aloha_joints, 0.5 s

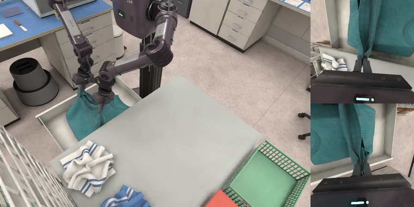R joints 94 8 -126 91 -54 -18 90, 506 -32 878, 35 -4 -94, 93 -11 35, 7. L joints 92 36 -124 101 -45 -22 53, 517 156 877, 35 -4 -94, -93 12 -35, 5. Torso joints 807. Base. Camera 859 778 1816, -50 -36 -79, -65 76 7
[1.601, 0.636, -2.169, 1.763, -0.780, -0.378, 0.922, 0.05, 1.632, 0.143, -2.196, 1.595, -0.951, -0.317, 1.569, 0.06, 0.807, 0.000, 0.000, 0.000]

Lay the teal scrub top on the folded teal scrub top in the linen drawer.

[1.450, 0.710, -2.185, 1.846, -0.650, -0.572, 0.841, 0.00, 1.493, 0.118, -2.214, 1.656, -0.952, -0.526, 1.654, 0.06, 0.806, 0.000, 0.000, 0.000]
